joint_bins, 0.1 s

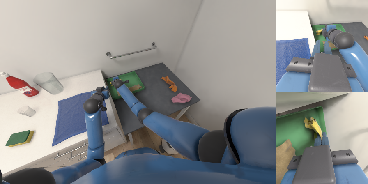R joints -27 39 56 -17 -40 -69, 778 91 869, 82 20 -54, 53 13 84, 6. L joints -9 3 137 -1 -77 1, 561 142 1008, 88 -12 -47, -14 -99 0, 16. Torso joints 593. Base. Head -10 52. Camera 104 -13 1511, 60 -11 -79, -17 -98 0

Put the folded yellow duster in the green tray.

128 125 134 130 122 126 11 128 128 128 128 128 128 44 128 128 128 128 128 128
